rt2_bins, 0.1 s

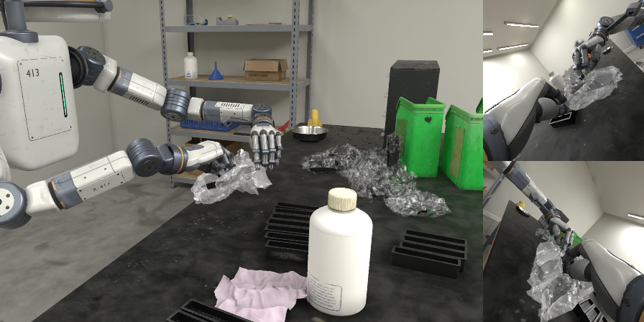R 485 122 98, 33 53 -78, 33 71 62, 0, tips 3 53 121, 22 52 122, 7 65 127, -10 43 56, -22 42 51. L 540 222 98, 23 -56 -79, -30 74 -61, 0, tips 15 -46 125, 20 -58 127, 4 -45 124, -12 -47 122, -28 -49 110. Camera 890 -741 425, -37 88 -29, 92 38 -1

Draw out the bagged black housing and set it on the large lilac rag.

0 128 128 128 128 128 128 255 128 128 128 128 128 128 128 128 128 128 128 128 128 128 128 128 128 128 128 128 128 255 128 128 128 128 128 128 128 128 128 128 128 128 128 128 128
